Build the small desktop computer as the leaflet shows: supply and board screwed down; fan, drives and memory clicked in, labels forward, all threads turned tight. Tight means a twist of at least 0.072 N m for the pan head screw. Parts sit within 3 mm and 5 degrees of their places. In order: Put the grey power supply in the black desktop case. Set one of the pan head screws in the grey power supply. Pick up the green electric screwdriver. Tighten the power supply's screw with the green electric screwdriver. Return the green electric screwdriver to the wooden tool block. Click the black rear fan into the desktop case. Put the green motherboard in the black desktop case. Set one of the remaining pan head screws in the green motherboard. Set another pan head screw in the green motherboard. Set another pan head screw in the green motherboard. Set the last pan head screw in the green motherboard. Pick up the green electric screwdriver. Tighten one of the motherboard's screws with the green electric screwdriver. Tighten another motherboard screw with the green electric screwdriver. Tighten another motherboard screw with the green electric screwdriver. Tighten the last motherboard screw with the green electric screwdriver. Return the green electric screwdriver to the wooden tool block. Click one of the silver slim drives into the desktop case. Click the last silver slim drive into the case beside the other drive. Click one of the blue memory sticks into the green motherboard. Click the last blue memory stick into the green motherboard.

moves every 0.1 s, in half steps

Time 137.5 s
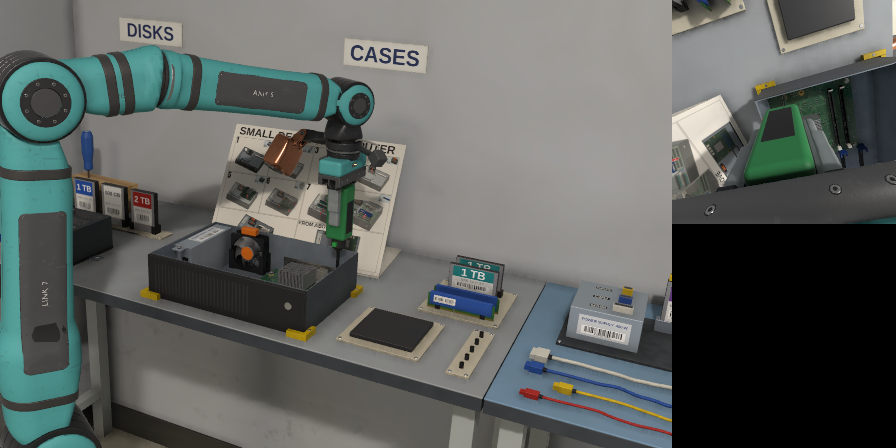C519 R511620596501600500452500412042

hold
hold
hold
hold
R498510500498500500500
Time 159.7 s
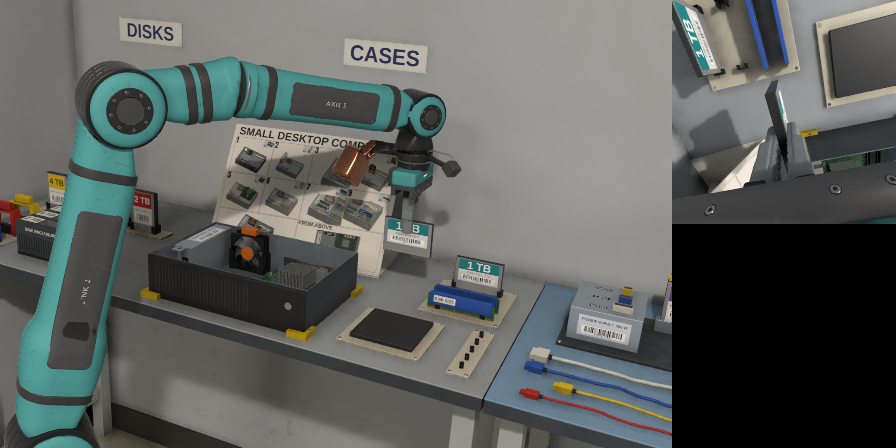C519 R541623597501600500456500410009

R321472499
R319472499
R319474499
R321474499
R321474499
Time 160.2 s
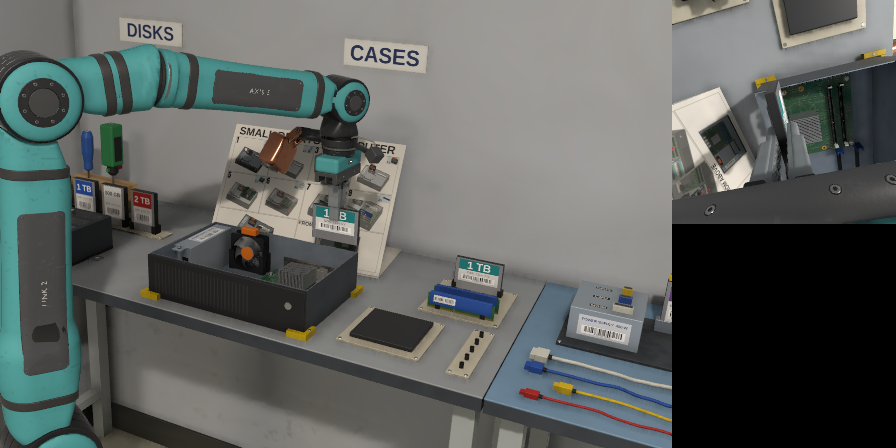C519 R505618597501600499456500410009

R321472499
R319474501
R319476499
R321484499
R333498500
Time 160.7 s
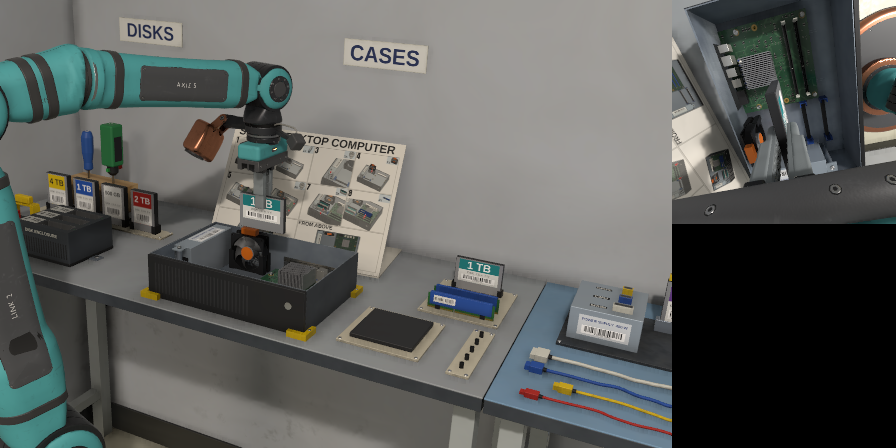C519 R469614597501600499456500410009

R354518500
R394548499
R436572499
R470592500
R490600501
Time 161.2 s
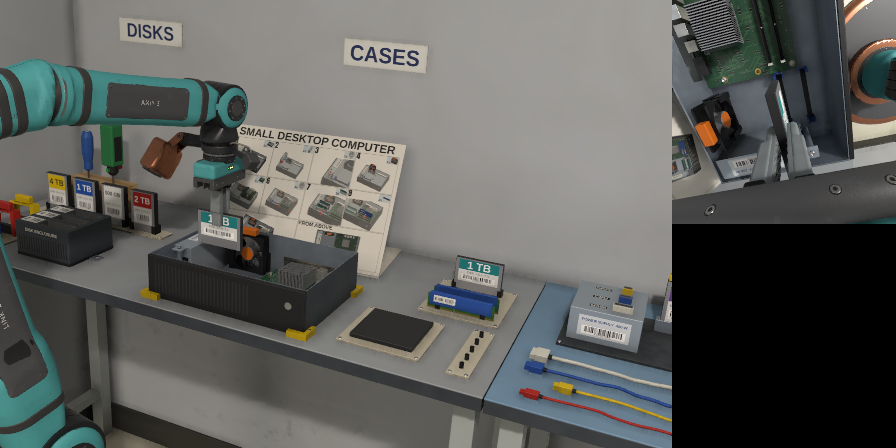C519 R452626597500600500456500410009

R496592500
R498574498
R498544498
R500520498
hold
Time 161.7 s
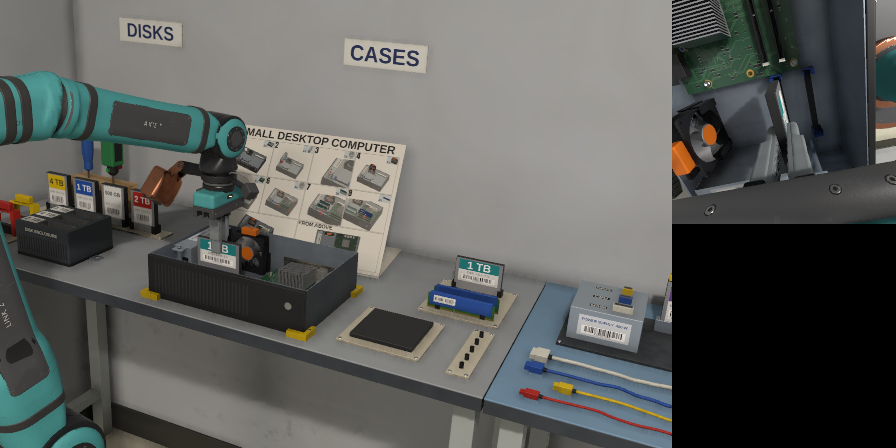C519 R451639597500600500456500410009

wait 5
R500498498
hold
hold
R500510498
R500520498
R500530498
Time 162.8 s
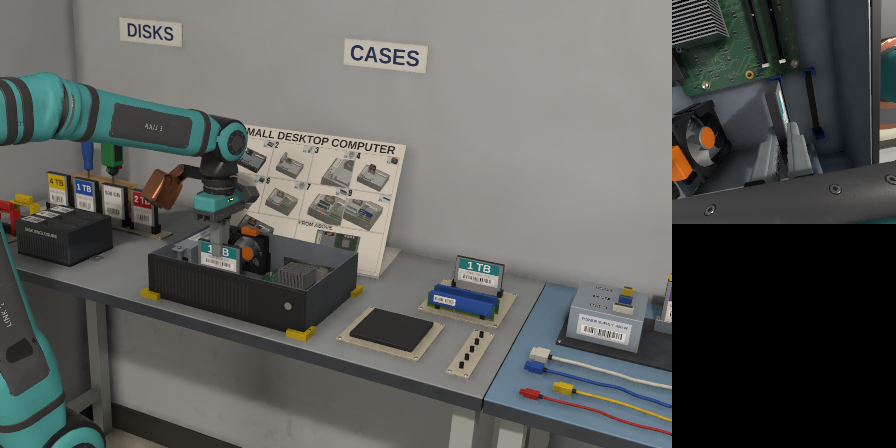C519 R452641597500600500456500410009

R500532498
R498532498
R500536498
R500532498
R500528498
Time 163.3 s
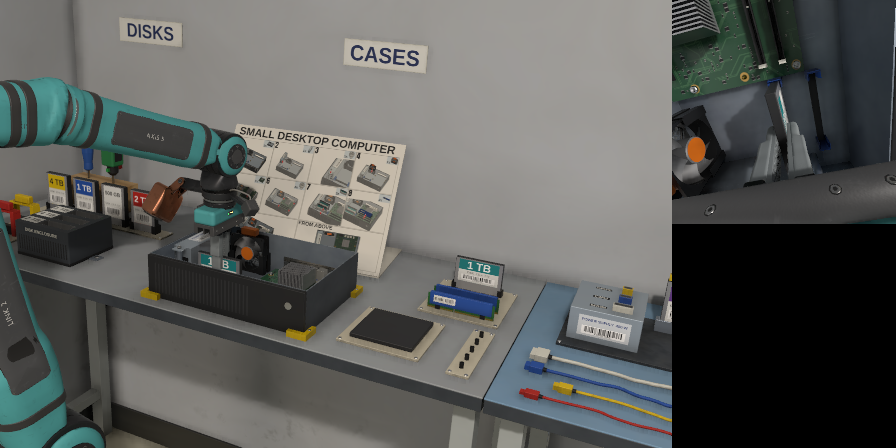C519 R452647597500600500457500410009

R500522498
R500522498
hold
hold
R500516498
R500508498
R500500498
R500496498
R500494498
hold
hold
R500494498500500500510
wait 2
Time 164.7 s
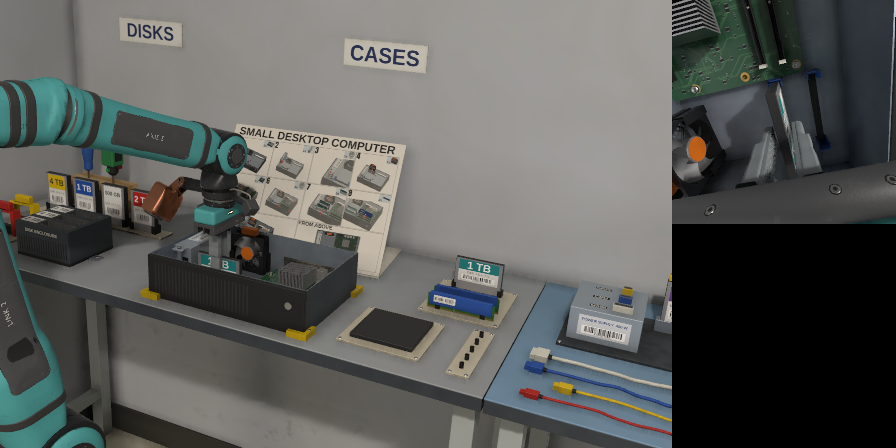C519 R452646597500600500457500410019

hold
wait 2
R498478498
R498454498
R500424498
R504408498
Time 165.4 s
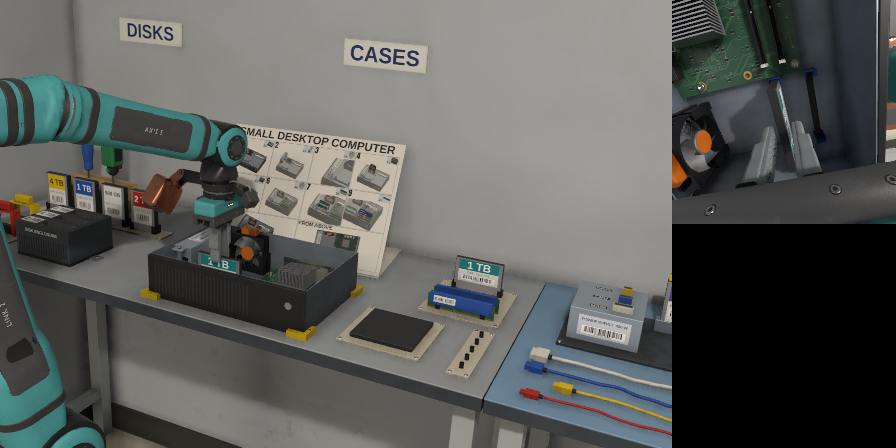C519 R452641597500600500457500410019

R522414500
R548430502500500500507
R590454505
R626474508
R654488509
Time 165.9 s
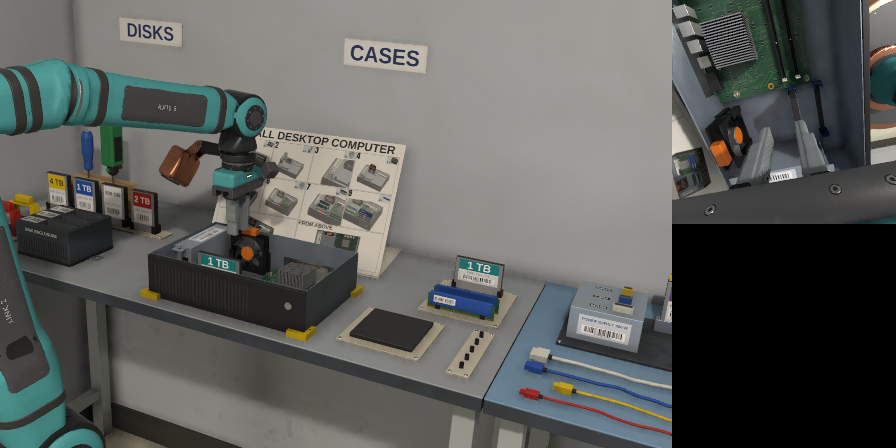C519 R463628598500600500457500410026

R668498508
R674502508
R676504508
R676504508
R676502508
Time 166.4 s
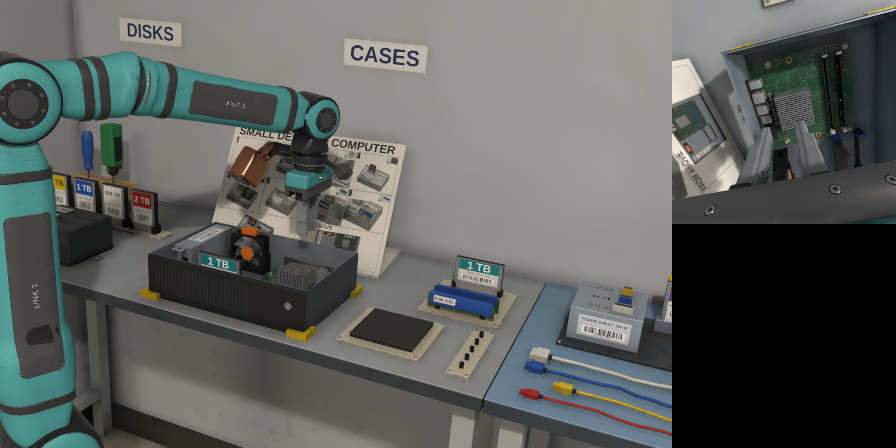C519 R498628600499600500457500410026

R676502510
R674502510
R674504510
R674502510
R674502510500498498500
